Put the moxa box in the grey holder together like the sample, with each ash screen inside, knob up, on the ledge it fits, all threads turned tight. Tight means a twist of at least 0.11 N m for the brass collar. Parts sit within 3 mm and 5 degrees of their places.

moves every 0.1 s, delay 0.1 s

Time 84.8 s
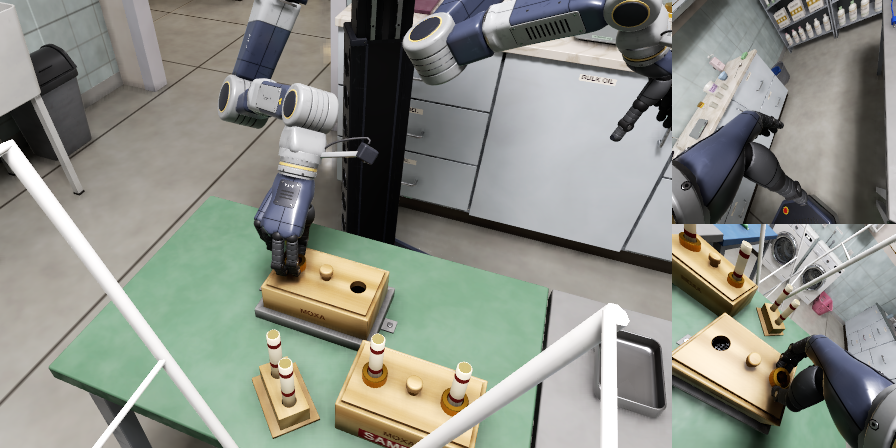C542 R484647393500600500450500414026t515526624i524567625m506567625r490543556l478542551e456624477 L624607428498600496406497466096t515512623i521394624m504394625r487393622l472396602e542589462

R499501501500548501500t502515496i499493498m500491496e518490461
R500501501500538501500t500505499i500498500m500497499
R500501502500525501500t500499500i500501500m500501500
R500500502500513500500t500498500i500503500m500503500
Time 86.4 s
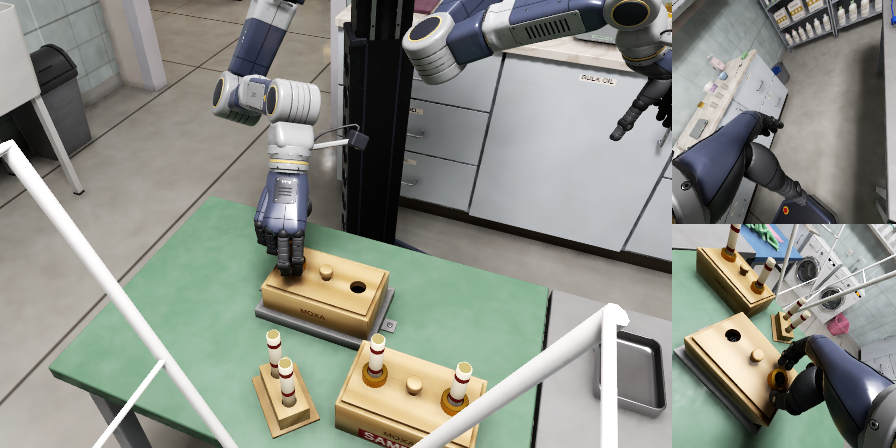C542 R484645393499600500509500400041t515519624i523574625m506574625r490541565l478539559e448622484 L624607428498600496406497466096t515512623i521394624m504394625r487393622l472396602e542589462

R500500501500450499500r500499501
R500499501500450499500
R499499501500450499500
R500499500501449500500
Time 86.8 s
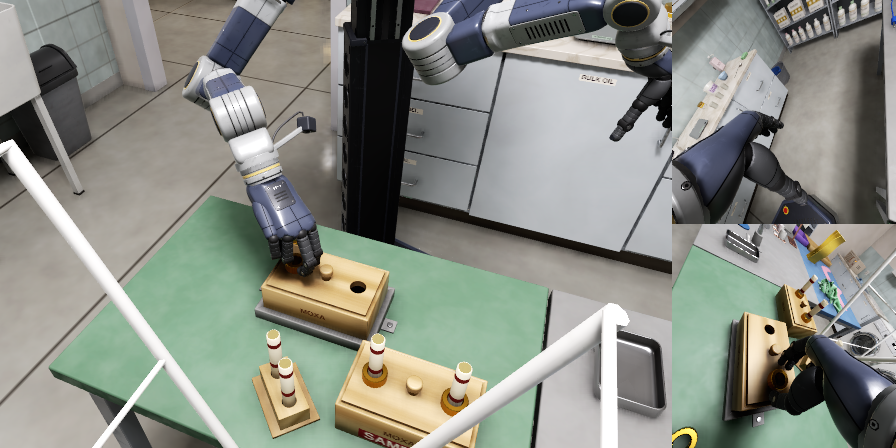C542 R484646393499600500575501434041t515519624i523574625m506574625r490540566l478539559e436613478 L624607428498600496406497466096t515512623i521394624m504394625r487393622l472396602e542589462

R501498500501449500500
R501498500500450499500e496470457
R501498501500450499500
R501498501500449500500
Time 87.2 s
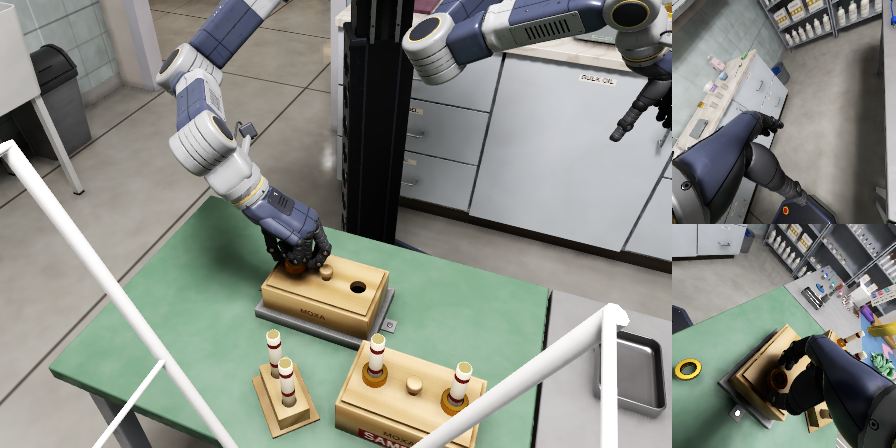C542 R484645393499600500600501504041t515519624i523574625m506574625r490540566l478539559e434601461 L624607428498600496406497466096t515512623i521394624m504394625r487393622l472396602e542589463

R501499501500452500500
R501503501500463500500
R501506501500476500500t500504500i500496500m500496500
R501505501500488500500t500505500m500495500
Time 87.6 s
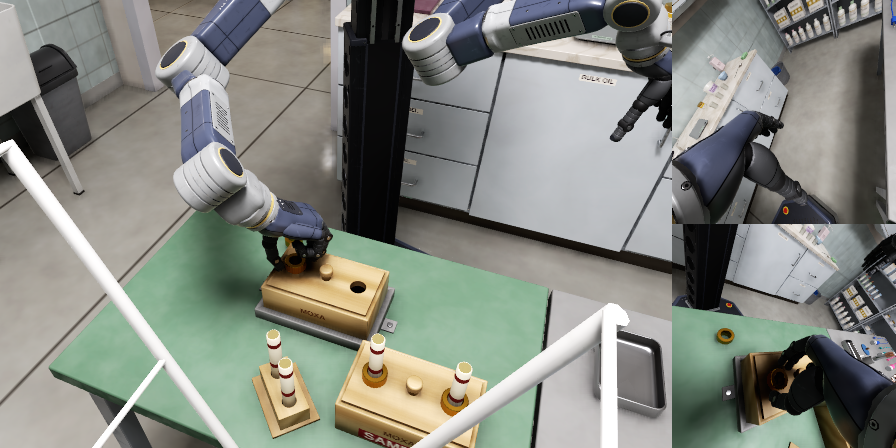C542 R484647393500600500583500556040t515519624i523574625m506574625r490540566l478539559e442593447 L624607428498600496406497466096t515512623i521394624m504394625r487393622l472396602e542589463

R500502501t500505500i500496500
R500501502t500504500i500496500m500495500
Rt500504500i500496500m500495500
Rt500499500i500496500m500495500
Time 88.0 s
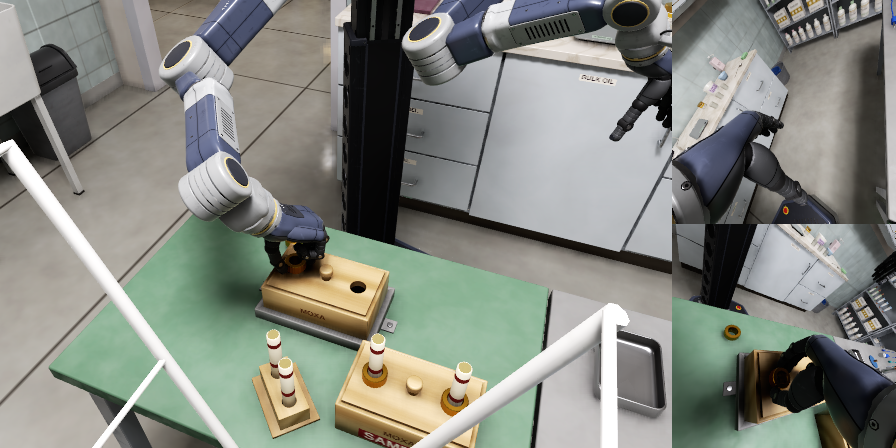C542 R484648393500600500581500559029t515524625i524568625m506568625r490540566l478539559e443593446 L624607428498600496406497466096t515512623i521394624m504394625r487393622l472396602e542589463

R501499501500502500500i500496500m500501500
R501500501500508500500t500504499i500499500m500498499e495500504
R500500501500517500500t501514497i500497499m500495498r500500498l501500498
R500500501500531500500t501517496i499495498m499493497r500500497
R501500501499544500500t502513497m500494498l501501497
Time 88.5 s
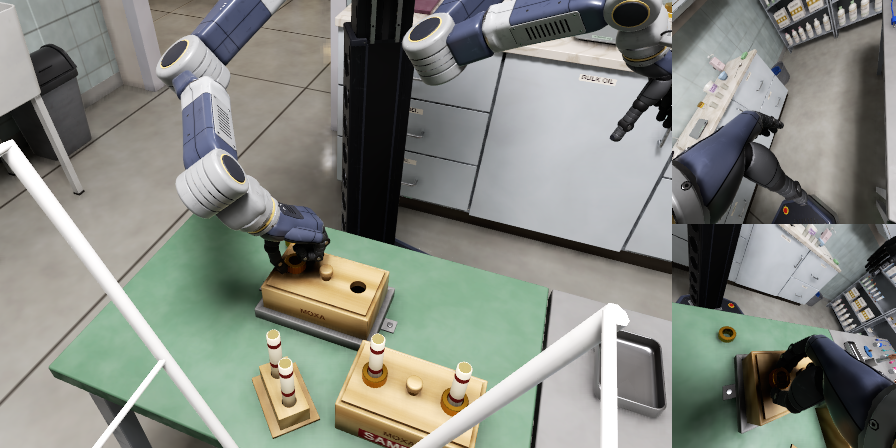C542 R484648393500600500590500543027t515525624i524567625m507567625r490540565l479539559e438596452 L624607428498600496406497466096t515512623i521394624m504394625r487393622l472396602e542589463

R501499502499549500500t502514497m500493498r500500497e484526544
R501499502500550500500t502515496i499493498m500493498r500500497l501500498
R501499501500551500500t502517496i499492498m499491497r500500497l500500498
R501499501500551500500t503519495i499491498m499490497r500500497l500500498
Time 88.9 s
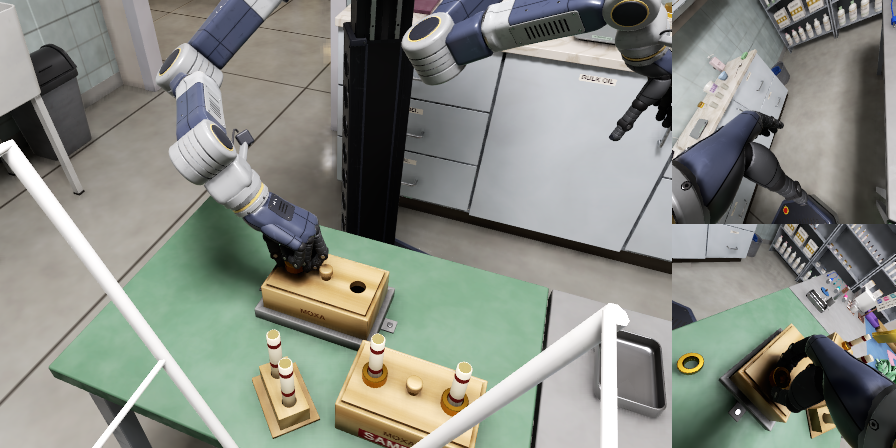C542 R484648393499600500596501471026t515526624i524567625m506567625r490540562l479540556e434608472 L624607428498600496406497466096t515512623i521394624m504394625r487393622l472396602e542589463

R501499501500550500500r500500497l500500498
R501499501499550500500l500501498
R502499501499550500500r500501497l500501498
R502499501500551500500e528520510
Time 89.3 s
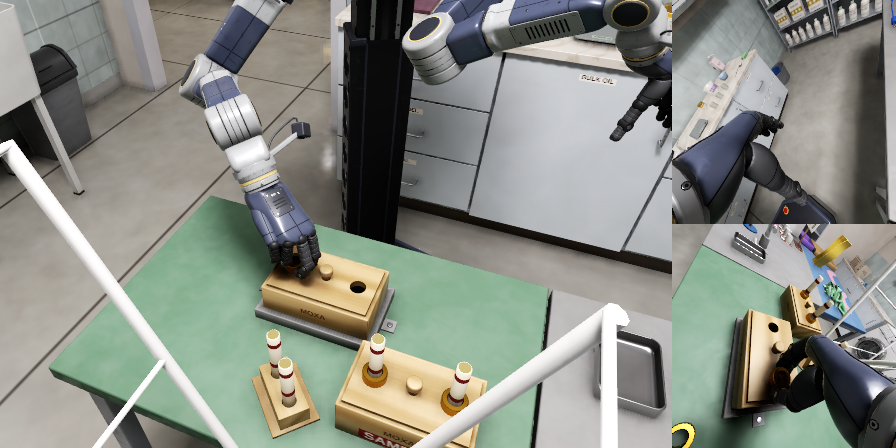C542 R484648393500600500550500413026t515526624i524567625m506566625r491540559l479540553e442619484 L624607428498600496406497466096t515512623i521394624m504394625r487393622l472396602e542589462

R501499501500551500500
R501499501500550501500r499501499l500501499
R501500502501550501500e522504477
R501500502501551501500
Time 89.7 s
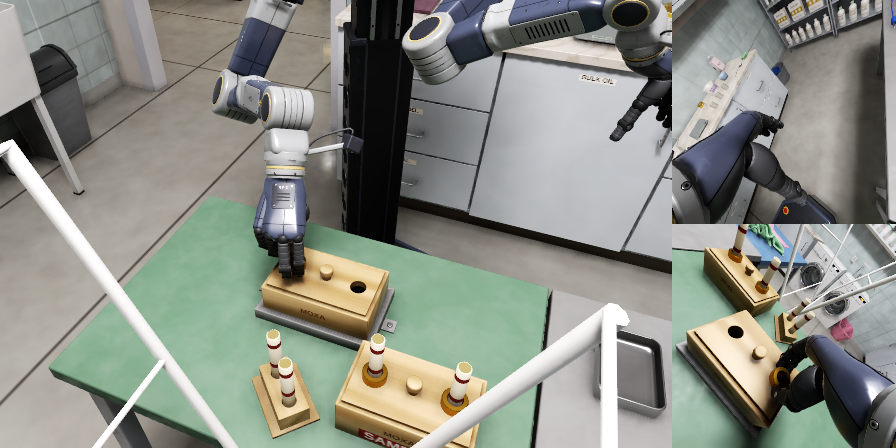C542 R484648393500600500486500401026t515526624i524567625m506566625r490541557l478541552e452624484 L624607428498600496406497466096t515512623i521394624m504394625r487393622l472396602e542589463

R501500501500551501500r500502499
R501499501500548501500t501514496i499493498m500493497r500501499e517489459
R501499501500537501500t500505499i499498499m500498499r500500499
R501499501501525501500t500499500i500501500m500501500r500499501
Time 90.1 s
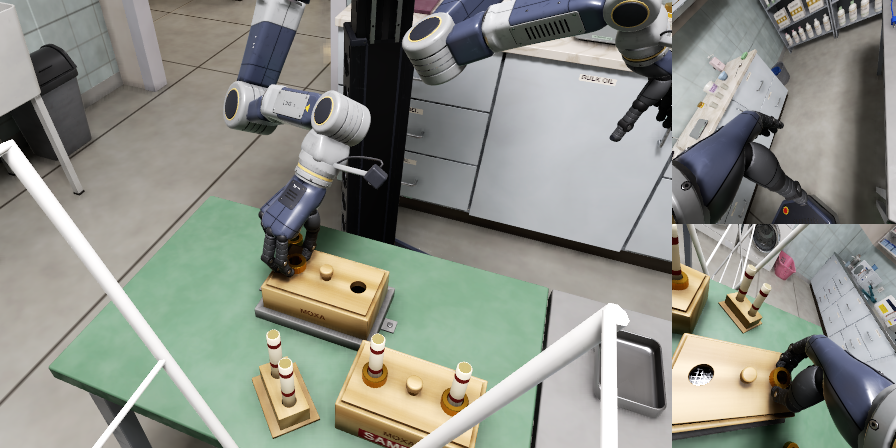C542 R484648393500600499418499442026t515525624i524567625m506566625r490543556l478542551e461621467 L624607428498600496406497466096t515512623i521394624m504394625r487393622l472396602e542589463

R501499502501512500500t501498500i500503500m500502500
Rt501497500i500503500m500503500
Rt501496500i500504500m500504500
Rt500496500i500505500m500506500r500499502l501498502
